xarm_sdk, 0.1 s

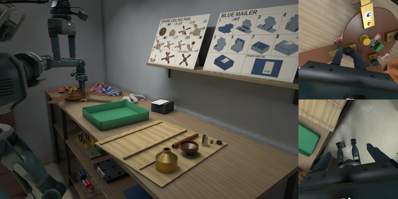R 405 -99 423, 0 0 -100, 0 -100 0, 110. L 95 794 96, 1 0 -100, -78 63 0, 32. Base. Camera 759 -845 477, -7 96 -26, 100 8 1
right.set_servo_cartesian([404.7, -99.2, 423.4, -180.0, 0.0, -0.1])
right.set_gripper_position(850)
left.set_servo_cartesian([94.8, 794.3, 95.5, -179.8, 0.3, -129.0])
left.set_gripper_position(245)
base.move(0.0, 0.0, 0.0)

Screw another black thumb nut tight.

right.set_servo_cartesian([404.7, -99.5, 423.3, -180.0, 0.0, -0.1])
left.set_servo_cartesian([94.6, 794.2, 95.4, -179.6, -0.1, -98.5])
base.move(0.0, 0.1, 0.0)
